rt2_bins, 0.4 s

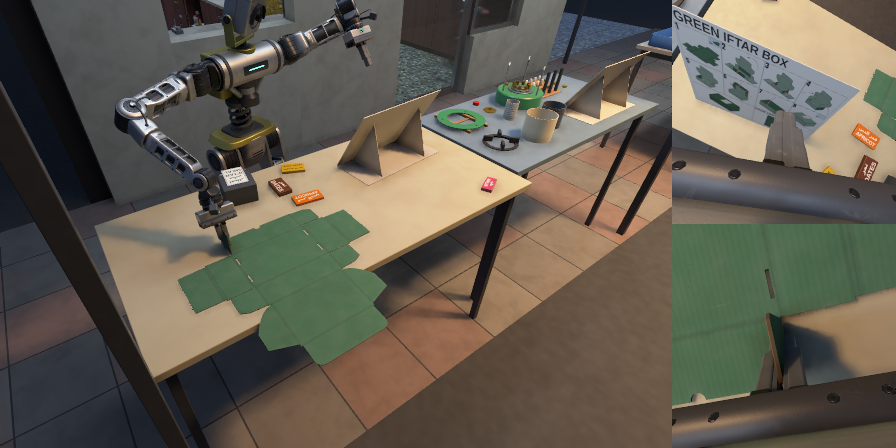R 450 -481 30, 37 -10 -92, -26 -97 0, 2. L 427 270 396, 53 0 -85, 0 -100 1, 0. Base. Camera 1346 -999 881, -51 59 -62, 76 64 -1

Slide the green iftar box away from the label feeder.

0 128 128 128 128 128 128 173 128 128 128 128 128 128 254 128 128 128
